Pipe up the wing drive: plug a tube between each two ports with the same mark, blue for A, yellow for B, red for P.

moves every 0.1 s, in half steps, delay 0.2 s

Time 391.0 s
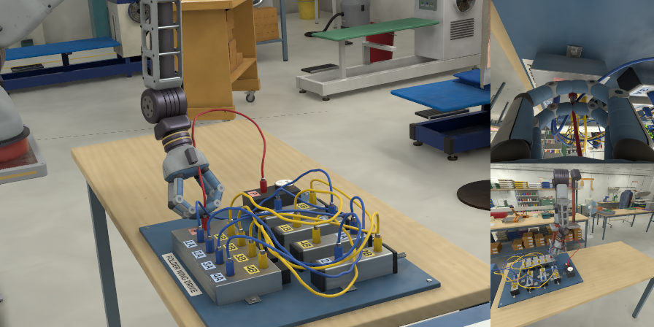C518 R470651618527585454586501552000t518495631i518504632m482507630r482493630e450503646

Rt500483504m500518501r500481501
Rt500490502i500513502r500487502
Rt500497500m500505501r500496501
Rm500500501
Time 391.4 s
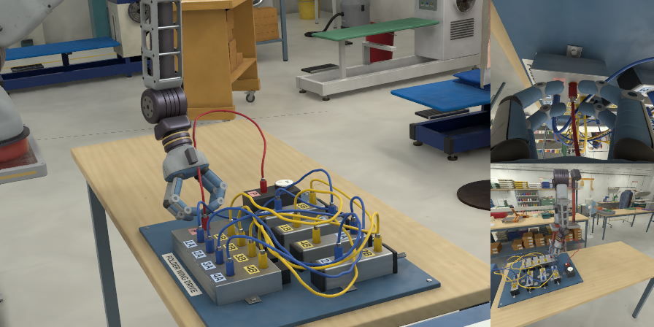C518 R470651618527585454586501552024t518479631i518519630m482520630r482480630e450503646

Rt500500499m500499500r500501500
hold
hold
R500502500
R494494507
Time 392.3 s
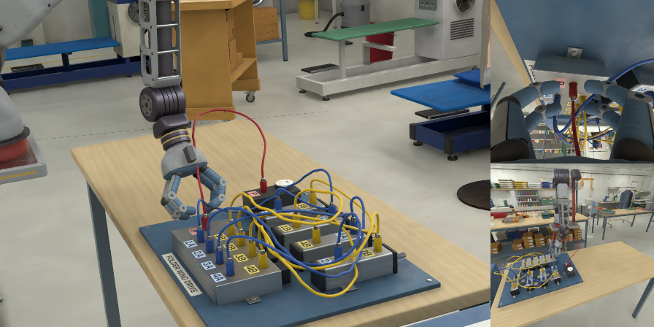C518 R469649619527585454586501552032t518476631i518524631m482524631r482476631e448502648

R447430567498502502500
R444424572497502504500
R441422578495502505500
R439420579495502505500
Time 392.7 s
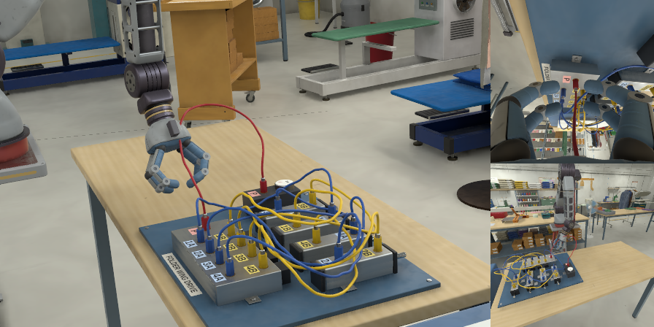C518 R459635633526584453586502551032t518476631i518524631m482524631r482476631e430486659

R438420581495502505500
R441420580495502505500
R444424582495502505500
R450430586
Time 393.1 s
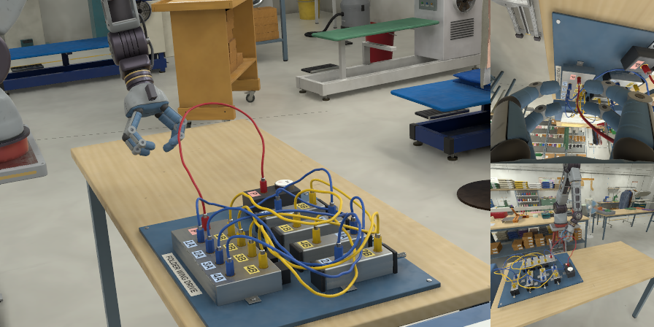C518 R448620647524584451586505551032t518476631i518524631m482524631r482476631e413476664

R456438587499502504500
R465450581
R471460570
R479472555
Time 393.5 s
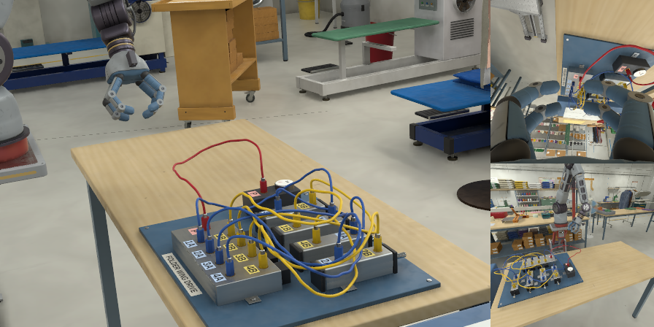C518 R436605667522583449586508550032t518476631i518524631m482524631r482476631e393468666

R486480538
R494490521
R498494508
R501500504
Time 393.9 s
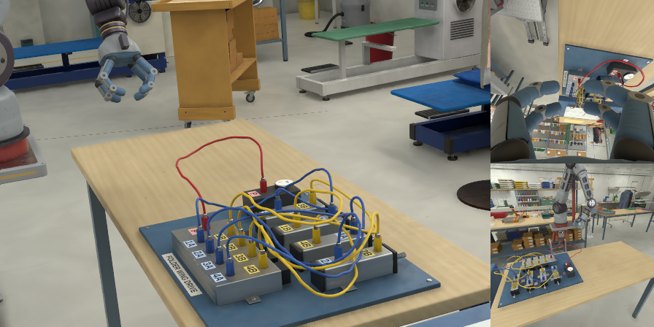C518 R432599677521583449586509550032t518476631i518524631m482524631r482476631e389467667

hold
R500500500
hold
hold
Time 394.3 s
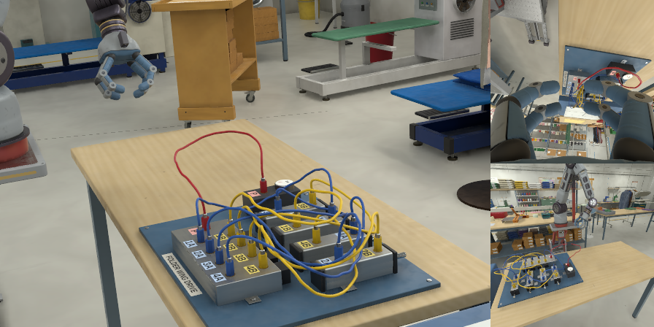C518 R431599678521583449587509549032t518476631i518524631m482524631r482476631e389467667

hold
hold
hold
hold
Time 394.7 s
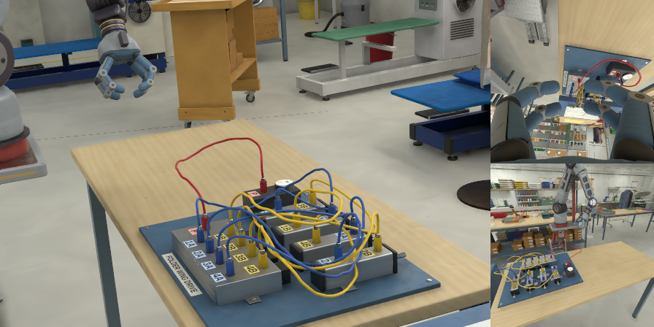C518 R431599677521583449587509549032t518476631i518524631m482524631r482476631e389467667

hold
hold
hold
hold
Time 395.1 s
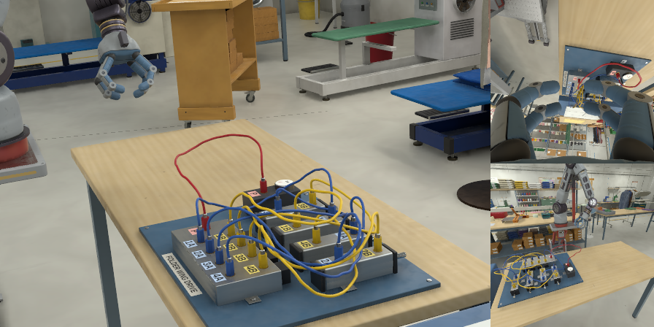C518 R431599677521583449587509549032t518476631i518524631m482524631r482476631e389467667

hold
hold
hold
hold
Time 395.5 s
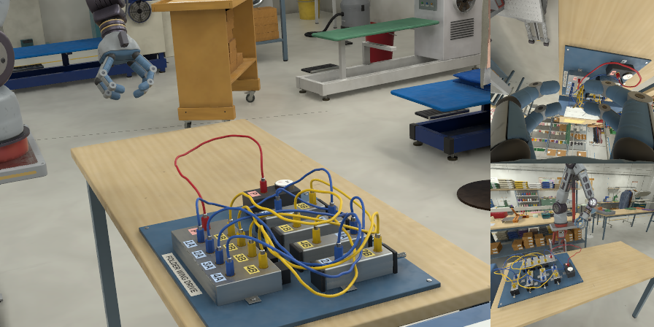C518 R431599677521583449587509549032t518476631i518524631m482524631r482476631e389467667

hold
hold
hold
hold
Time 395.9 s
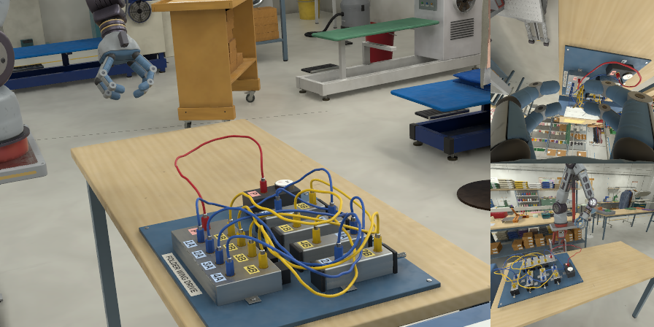C518 R431599677521583449587509549032t518476631i518524631m482524631r482476631e389467667

hold
hold
hold
hold
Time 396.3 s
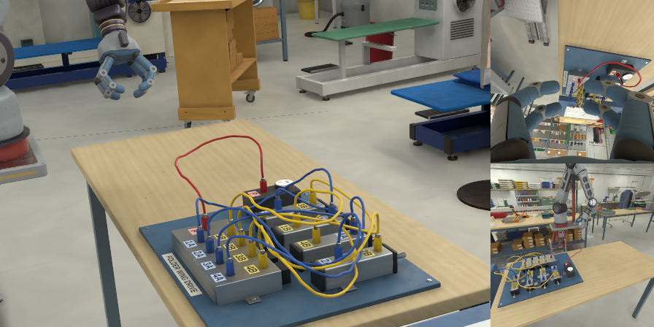C518 R431599677521583449587509549032t518476631i518524631m482524631r482476631e389467667

done
